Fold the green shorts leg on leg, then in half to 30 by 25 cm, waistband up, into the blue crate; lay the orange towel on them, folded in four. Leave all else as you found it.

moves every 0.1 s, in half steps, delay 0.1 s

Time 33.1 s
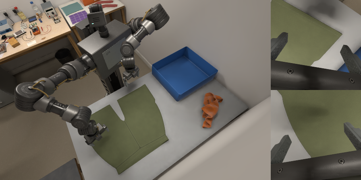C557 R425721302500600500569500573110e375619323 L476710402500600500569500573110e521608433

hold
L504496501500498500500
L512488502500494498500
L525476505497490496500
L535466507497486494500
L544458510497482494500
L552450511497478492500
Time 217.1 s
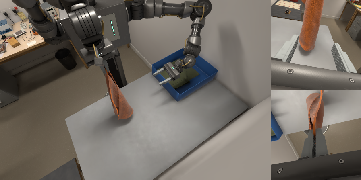C557 R459611345499600502415500447003e400533382 L518674376410520461460500592070e587620460

R496498501491466491500 L499500494
R496498501491466493500e470498486 L499500494499498504500
R498498500493466491500
R500498500493466491500e467504478 L499500496498498502500
R498498500493466491500e467506476 L499500496498498502500
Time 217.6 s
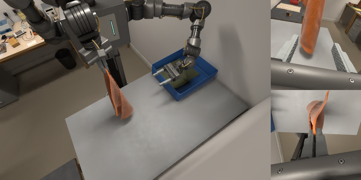C557 R459610345507600494433500425003e393532380 L518675375410517460460500591070e587622459

R498498500493466491500 L499502496499500504500
R496498501495466491500e469506478 L499502496499500504500
R498498500497466492500 L499502496
R498500500497468492500e471508478 L499500496498498502500
R498498500497468490500 L499500496499498504500
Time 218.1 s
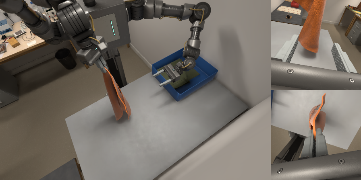C557 R458610345516598492458500409003e384533374 L518675374410515460459500591070e586624458

R498498502497466490500 L499500496
R498498502499466492500 L499500496498498502500
R498498500499466492500 L499500496498498502500
R498498500499466492500 L501502496
R498500500499466492500 L499502496499500504500
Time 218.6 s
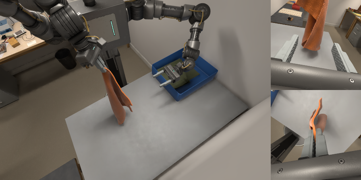C557 R458610345525597496485500401003e378535371 L518675373410512458458500591070e586625457

R498500500501466492500 L499500496
R498498500501466492500
R498498500501466494500 L499500496498498502500
R498498500501468494500
R498498502501466494500 L500502498
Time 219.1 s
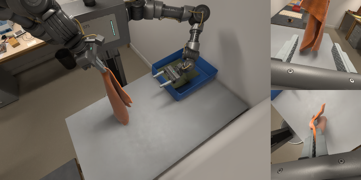C557 R458610345531595504513500401003e373537368 L518675372410509458457500590070e586626457

R500498500501466494500 L502500498500500502500
R498498500501468496500 L500500498
R498498500501472496500 L500500498498500502500
R498498502502476498500
R498500500502478498500
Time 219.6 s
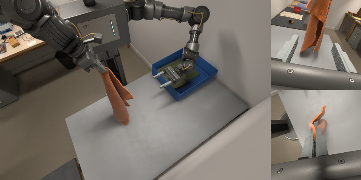C557 R458609345533593514539500408003e372539365 L518676371410508457457500590070e586628456

R500500500502482498500
R500500500502488498500 L500500498
hold
R498498500500498500500 L498500500500500502500
hold
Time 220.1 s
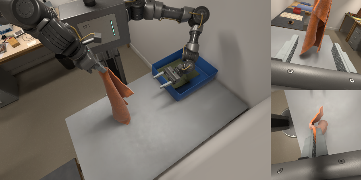C557 R458609345532593519551500414003e372540364 L518676371410507457457500590070e585628456

hold
hold
L500500500
hold
hold
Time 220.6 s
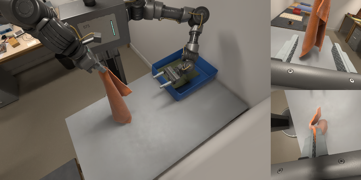C557 R457609345532593519551500414003e372540364 L518676371410506457457500590070e585628456

hold
hold
hold
hold
hold
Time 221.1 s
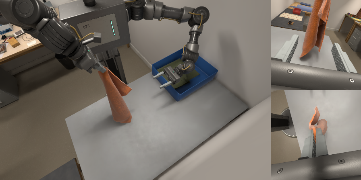C557 R457609345532593519551500414003e372540364 L518676371410506457457500590070e585628456

hold
hold
hold
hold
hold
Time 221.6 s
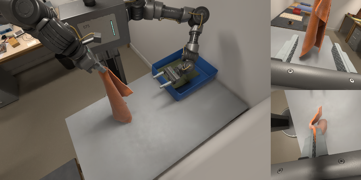C557 R457609345532593519551500414003e372540364 L518676371410506457457500590070e585628456

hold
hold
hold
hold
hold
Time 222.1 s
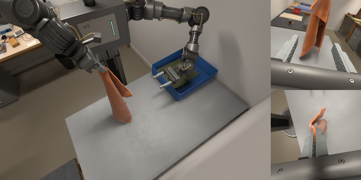C557 R457609345532593519551500414003e372540364 L518676371410506457457500590070e585628456

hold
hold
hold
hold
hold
